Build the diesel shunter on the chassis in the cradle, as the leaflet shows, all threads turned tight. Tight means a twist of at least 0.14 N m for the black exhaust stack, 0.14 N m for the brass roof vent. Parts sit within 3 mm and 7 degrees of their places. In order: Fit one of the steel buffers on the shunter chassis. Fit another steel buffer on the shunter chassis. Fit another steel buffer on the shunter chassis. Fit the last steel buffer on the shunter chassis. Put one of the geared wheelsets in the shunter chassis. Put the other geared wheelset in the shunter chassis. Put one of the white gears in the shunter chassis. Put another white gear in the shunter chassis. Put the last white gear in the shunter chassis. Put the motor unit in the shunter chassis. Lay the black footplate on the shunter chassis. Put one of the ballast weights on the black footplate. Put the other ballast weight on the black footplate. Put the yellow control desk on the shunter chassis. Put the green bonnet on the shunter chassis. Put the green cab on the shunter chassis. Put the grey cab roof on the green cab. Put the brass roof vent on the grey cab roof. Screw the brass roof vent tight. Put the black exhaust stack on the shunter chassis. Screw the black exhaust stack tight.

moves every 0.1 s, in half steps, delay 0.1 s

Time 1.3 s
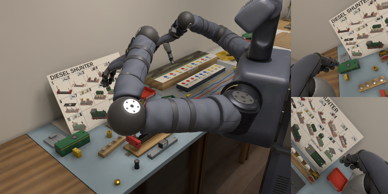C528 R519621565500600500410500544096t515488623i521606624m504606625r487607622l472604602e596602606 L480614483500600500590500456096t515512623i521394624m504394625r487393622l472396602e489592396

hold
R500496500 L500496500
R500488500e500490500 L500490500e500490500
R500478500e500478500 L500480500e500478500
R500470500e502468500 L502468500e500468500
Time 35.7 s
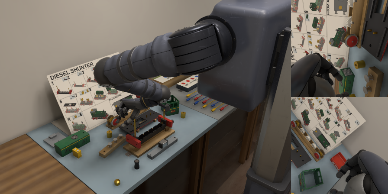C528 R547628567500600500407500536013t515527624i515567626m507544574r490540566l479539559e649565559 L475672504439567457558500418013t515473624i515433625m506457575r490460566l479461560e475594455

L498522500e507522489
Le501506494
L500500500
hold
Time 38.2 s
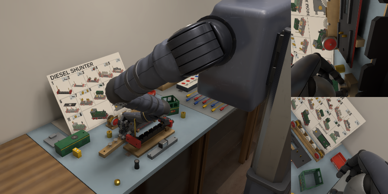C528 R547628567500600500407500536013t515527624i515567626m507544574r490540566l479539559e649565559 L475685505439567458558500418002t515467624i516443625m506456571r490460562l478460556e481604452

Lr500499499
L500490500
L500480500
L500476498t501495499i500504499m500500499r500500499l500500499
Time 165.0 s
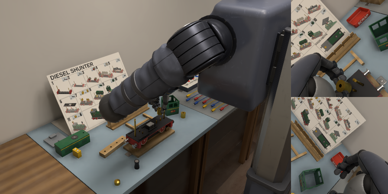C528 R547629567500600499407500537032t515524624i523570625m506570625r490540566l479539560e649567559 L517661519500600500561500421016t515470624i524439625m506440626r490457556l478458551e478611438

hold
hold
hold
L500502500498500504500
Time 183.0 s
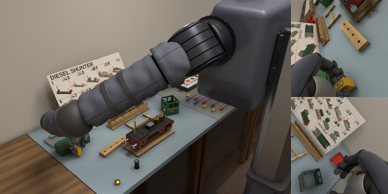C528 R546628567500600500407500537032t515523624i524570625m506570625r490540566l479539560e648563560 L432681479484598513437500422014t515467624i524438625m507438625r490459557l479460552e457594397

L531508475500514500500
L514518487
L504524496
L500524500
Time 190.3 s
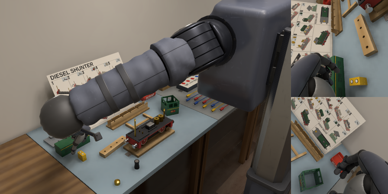C528 R546628567500600500407500537032t515523624i524570625m506570625r490540566l479539560e648563560 L436674473468594508475499403036t515487624i515416625m506456574r490460566l479461559e456584381

L504494504503468508500t500497500i500505500
L502496502503466510500t500497500i500502500
L501496506501460512500t500502500i500501500
L501496508498450514500t500498500i500505500m500500499r500500499
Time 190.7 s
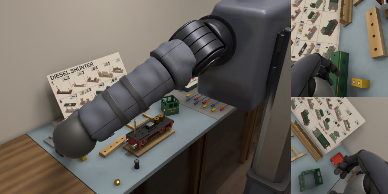C528 R546628567500600500407500537032t515523624i524570625m506570625r490540566l479539560e648563560 L437673474461592499501500400031t515485624i515422626m506456574r490460566l479461559e465596377

L501496508498442514500t500501500i500501500m500501500r499500500
L501496508496440516500t500498500i500499500m500500501
L503498510494442515500m500500501r500500501
L503498512492442515500
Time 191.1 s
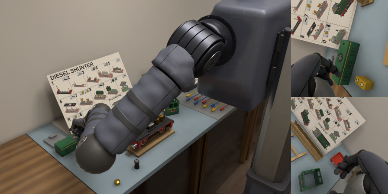C528 R546628567500600500407500537032t515523624i524570625m506570625r490540566l479539560e648563560 L437672475456587479544500410030t515485624i515423626m506457575r490460566l479461559e474611384

L503504510490446515500
L505512513490452513500
L505522509491466509500e519526561
L502530504495486506500
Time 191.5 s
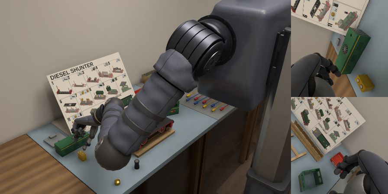C528 R546628567500600500407500537032t515523624i524570625m506570625r490540566l479539560e648563560 L437674476460582458572500431030t515485624i515422626m506457575r490460566l479461560e480620399

L500526502
L500514500
hold
L502500500
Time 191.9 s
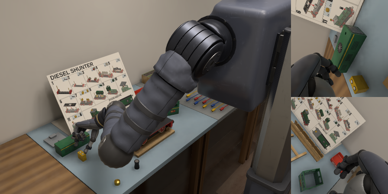C528 R546628567500600500407500537032t515523624i524570625m506570625r490540566l479539560e648563560 L437678476460581457573501432030t515485624i515422626m506457575r490460566l479461560e481621401

hold
L500506500
L500516498
L502524498500502500500
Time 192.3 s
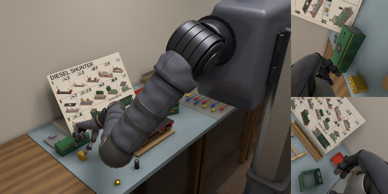C528 R546628567500600500407500537032t515523624i524570625m506570625r490540566l479539560e648563560 L437679476460581457573500432030t515485624i515422626m506457575r490460566l479461560e482621401

L502530500
L500530500
L500526500
L500516500
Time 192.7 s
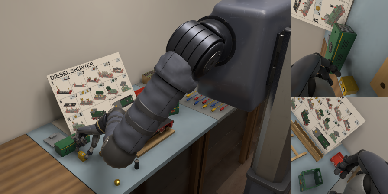C528 R546628567500600500407500537032t515523624i524570625m506570625r490540566l479539560e648563560 L438686476459581458572500431030t515485624i515422626m506457575r490460566l479461560e483623402

L500506500
hold
Lt500499500i500501500
Lt500495500i500505500
hold
Lt500495500i500505500
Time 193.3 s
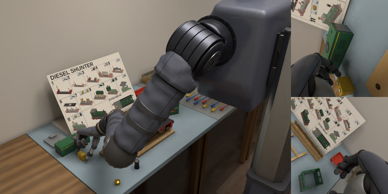C528 R546628567500600500407500537032t515523624i524570625m506570625r490540566l479539560e648563560 L438687476459581458572500431026t515482625i515425626m506457575r490460566l479461560e484623402

Lt500496500i500505500
Lt500496500i500505500
Lt500496500i500506500
Lt500495500i500506500
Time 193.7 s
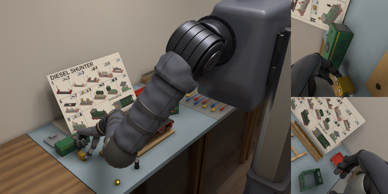C528 R546628567500600500407500537032t515523624i524570625m506570625r490540566l479539560e648563560 L438687476459581458572500431019t515478625i515430626m506457575r490460566l479461560e484623402

Lt500497499i500504499m500500499r500500499
Lt501493498i501507498m500500498r500499498l500499499
Lt501488497i502511497m500500497r500500497l501500497
Lm500500497r500500497l501500497
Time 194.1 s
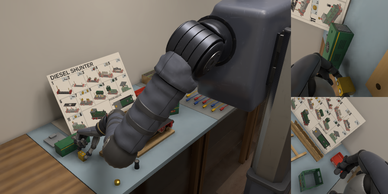C528 R546628567500600500407500537032t515523624i524570625m506570625r490540566l479539560e648563560 L437687476459581458572500431017t515477624i516432625m506457573r490460565l479461558e484623402

Lt501488498i501512497m500500497r500500497l501499497
Lm500500497r500500497l501500497
Lm500500497r500500497l500500498
Lm500500497r500500497l500500498
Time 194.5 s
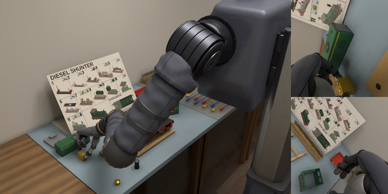C528 R546628567500600500407500537032t515523624i524570625m506570625r490540566l479539560e648563560 L437687476459581458572500431017t515476624i515432625m506456569r490460561l479461555e484623402

L500492500
L500480500m500500497r500499497l500499498
L504468504
L511460513498496498500m500500497l500499498
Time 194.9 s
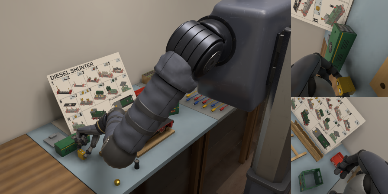C528 R546628567500600500407500537032t515523624i524570625m506570625r490540566l479539560e648563560 L438683476459581458572501431017t515476624i515432625m506456566r490459558l479460552e483622401

L529462529496494496500m500499498r499499499
L555470549497492494500e512508554
L572474555496492496500e521512559
L583474552t500488497m500499499r500498499l500499499e528514554
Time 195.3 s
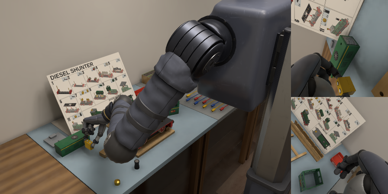C528 R546628567500600500407500537032t515523624i524570625m506570625r490540566l479539560e648563560 L448675485465581454576496435017t515476624i515432625m506456564r490459557l478459551e485624411

L590472544
L590470540500502502500
L590472539502502502500
L590470537
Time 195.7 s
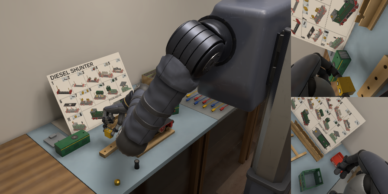C528 R546628567500600500407500537032t515523624i524570625m506570625r490540566l479539560e648563560 L468669495463581455576497434018t515476624i515432625m506455563r490457556l478458550e493627421

L591470529500502502500
L594468519500502502500e537508532
L592468503502502502500e532508518
L582472485502504502500
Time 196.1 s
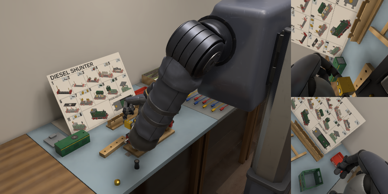C528 R546628567500600500407500537032t515523624i524570625m506570625r490540566l479539560e648563560 L489662499461581456575499433018t515476624i515432625m506455563r490457556l478458550e501629427

L559492481
L530518487500502500500
L509524495
hold
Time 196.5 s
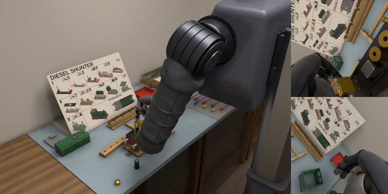C528 R546628567500600500407500537032t515523624i524570625m506570625r490540566l479539560e648563560 L497663496460581457573500432018t515476624i515432625m506455563r490457556l478458550e506631425

hold
hold
L500504500500500504500
L500508500499500508500
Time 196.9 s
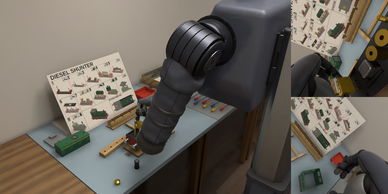C528 R546628567500600500407500537032t515523624i524570625m506570625r490540566l479539560e648563560 L497664496459580457573501432018t515476624i515432625m506455563r490457556l478458550e506631425

L500512500
L500518500
L500520498
L500518498
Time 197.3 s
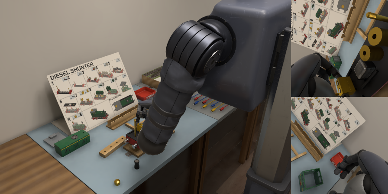C528 R546628567500600500407500537032t515523624i524570625m506570625r490540566l479539560e648563560 L497668496457579457573502432018t515476624i515432625m506455563r490457556l478458550e507631425

L500512500
hold
hold
hold
Lt501494499i501506499
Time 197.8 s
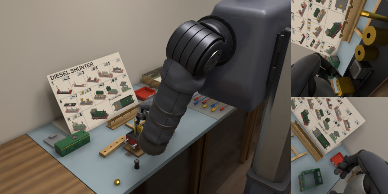C528 R546628567500600500407500537032t515523624i524570625m506570625r490540566l479539560e648563560 L497669496457579457573502432018t514476624i515432625m506455563r490457556l478458550e507631425

Lt501500500i500500501
Lt500501500i500498500
Lt500503500i500498500
Lt500504500i500497499
Lt500506500i500494500m500501503r500501502l500501501
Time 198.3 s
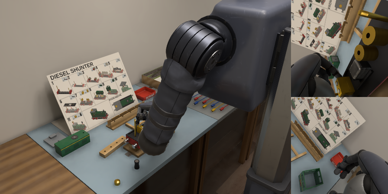C528 R546628567500600500407500537032t515523624i524570625m506570625r490540566l479539560e648563560 L497669496457579457573502432022t513479624i515429626m506455563r490457556l478458550e507631425

Lt501504500m500501506r500500504l501502505
Lr500501504l500501504
Lt501500500m500500506r500502506l501502504
Lm500500505r500502505l500501504
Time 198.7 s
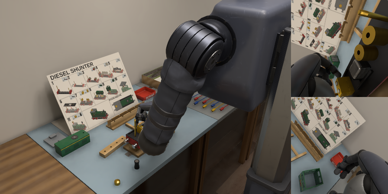C528 R546628567500600500407500537032t515523624i524570625m506570625r490540566l479539560e648563560 L497669496457579457573502432028t514483624i515424626m506456569r490458561l478460555e507631425

L500494500m500501505r500500503l501501504
L500486500r500500502
L500478500r500500502
L500476500l500500501
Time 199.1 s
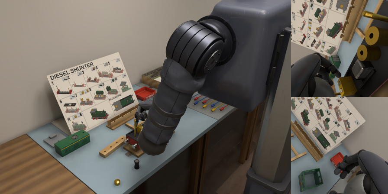C528 R546628567500600500407500537032t515523624i524570625m506570625r490540566l479539560e648563560 L497666496457579457573502432027t514483624i515424626m506457574r490459565l479461559e507631425

L500476500r500501501
L498478500
L498478502502500500500
L494480501502500498500e487494505
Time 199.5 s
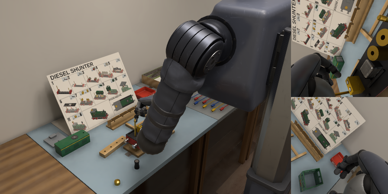C528 R546628567500600500407500537032t515523624i524570625m506570625r490540566l479539560e648563560 L497661497457580457573503432027t514483624i515424626m506457574r490460566l479461559e506631426

L483486508505500494500
L470498515509500489500
L450502518516500484500
L427502520525500477500
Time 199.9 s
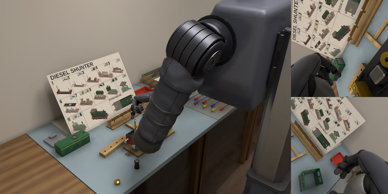C528 R546628567500600500407500537032t515523624i524570625m506570625r490540566l479539560e648563560 L490660500464586463573502432027t514483624i515424626m506457574r490460566l479461559e501630424

L414504516527500473500
L413506508527502473500
L425504502525502477500
L444504498518500482500e468490462
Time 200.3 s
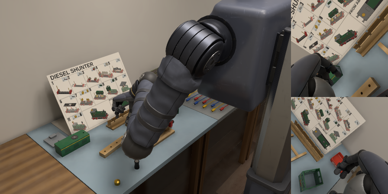C528 R546628567500600500407500537032t515523624i524570625m506570625r490540566l479539560e648563560 L473662502482597482573501432027t514483624i515424626m506457574r490460566l479461559e493628415

L468502498511500489500
L486500500
hold
hold
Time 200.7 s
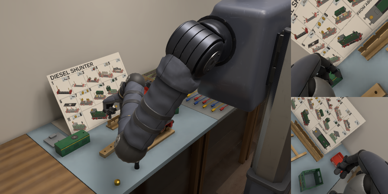C528 R546628567500600500407500537032t515523624i524570625m506570625r490540566l479539560e648563560 L469662503487598486573500432027t514483624i515424626m506457574r490460566l479461559e491627412

hold
Lt500501500i501498500m500500501
Lt500507501i501491501m499499510
Lt500517501i504483501m498487534
Lt501522500i507476499m499456547
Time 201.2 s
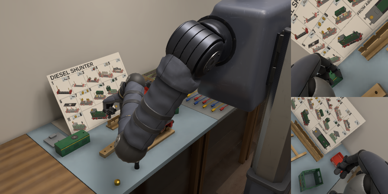C528 R546628567500600500407500537032t515523624i524570625m506570625r490540566l479539560e648563560 L469662503487598486573501432039t514490625i516414627m506456588r490460566l479461559e491627412

Lt501521498i506483498m501442538
Lt501515498i505488498m502457517
Lm501477501
Lt500503499m500490499
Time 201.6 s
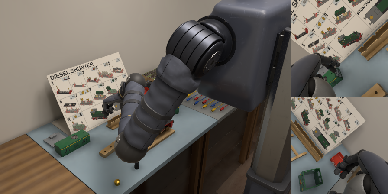C528 R546628567500600500407500537032t515523624i524570625m506570625r490540566l479539560e648563560 L469662503487598486573501432096t515512623i523395624m506401626r490460566l479461559e491627412

Lm500493500
L490500497502500500500t500492501i500512501m500511500
L473504493502500498500t500484501i500515501m500513500
L449506488505500494500t500484501i500513500m500512500
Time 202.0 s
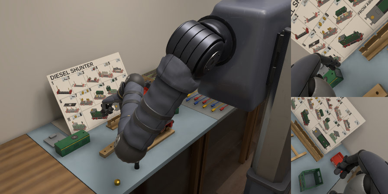C528 R547628567500600500407500537032t515523624i524570625m506570625r490540566l479539560e648563560 L466662502487598487573501432084t516504624i523405626m506405625r490460566l479461559e490626411

L423510483507500493500t499496501i500499500m500501500
L406512477507500493500t500493500i500503500m500506500r500500499l500500499
L398514476509500493500t500496500i500505500m500503500r500499500l501500500
L396516476509500491500t500497500i500504500m500505500
